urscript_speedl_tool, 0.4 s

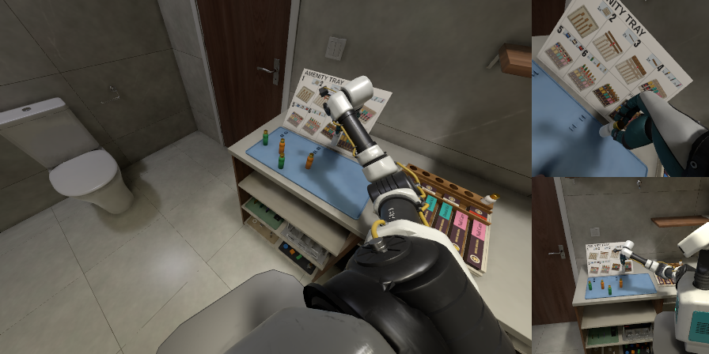R 315 424 636, 0 100 0, 48 0 88, 12, tips 15 33 124, 22 61 125, 4 60 123, -10 40 66, -22 39 59. Base. Head -32 47. Camera 579, 2 76 65, 100 -2 0

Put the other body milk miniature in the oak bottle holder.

speedl(in_tool([-0.001, 0.000, 0.000, 0.00, 0.00, 0.00]), a=5)
rq_move(255)
set_thumb([0.000, 0.000, 0.000])
set_index([0.000, 0.000, 0.000])
set_middle([0.000, 0.000, 0.000])
set_ring([0.000, 0.000, 0.000])
set_little([0.000, 0.000, 0.000])
set_base([-0.027, -0.085, -0.537])
set_head([0.00, 0.00])
